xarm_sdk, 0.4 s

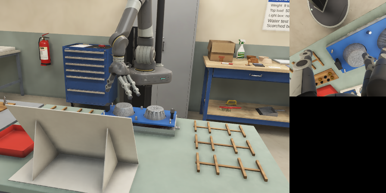R 290 -252 145, 0 0 -100, 89 45 0, 152, tips 0 -93 176, 30 125 157, 0 91 178, -30 124 157. Base. Camera 1504 -611 549, -87 37 -32, 38 92 4
arm.set_servo_cartesian([289.6, -251.9, 144.7, 179.9, 0.2, 116.7])
arm.set_gripper_position(850)
arm.move_thumb(0.0, -92.8, 175.9)
arm.move_index(30.3, 125.1, 156.6)
arm.move_middle(0.0, 90.5, 178.0)
arm.move_ring(-30.3, 124.3, 157.0)
base.move(0.0, 0.0, 0.0)

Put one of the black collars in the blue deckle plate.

arm.set_servo_cartesian([298.0, -304.1, 146.4, 180.0, 0.3, 118.1])
arm.set_gripper_position(707)
arm.move_thumb(0.0, -76.3, 175.8)
arm.move_index(30.3, 124.3, 156.8)
arm.move_middle(0.0, 71.2, 177.6)
arm.move_ring(-30.3, 125.1, 157.3)
base.move(-0.1, 0.0, 0.0)
